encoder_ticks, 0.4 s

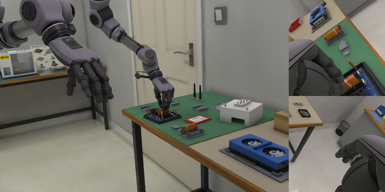R joints -14 8 119 5 -68 4, 400 -300 303, 0 0 -100, 100 0 0, 96, tips 15 -12 123, 26 105 124, 5 106 125, -16 106 122, -40 102 103. L joints -25 20 81 66 -27 -63, 235 343 57, 4 -4 -100, -91 42 -5, 0, tips 15 -39 124, 21 -54 126, 5 -53 125, -12 -43 55, -28 -40 51. Torso joints 763. Base. Camera 893 -809 475, -53 81 -26, 84 53 -7
1887,2136,3403,2109,1277,2094,96,15,-12,123,26,105,124,5,106,125,-16,106,122,-40,102,103,1758,2273,2969,2803,1736,1327,0,15,-39,124,21,-54,126,5,-53,125,-12,-43,55,-28,-40,51,763,0,0,2048

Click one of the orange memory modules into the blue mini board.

1887,2137,3404,2109,1276,2094,96,15,-12,123,26,105,124,5,106,125,-16,106,122,-40,102,103,1769,2268,2943,2830,1746,1288,0,21,-75,104,19,-31,115,5,-35,114,-12,-44,55,-27,-40,51,763,0,0,2048
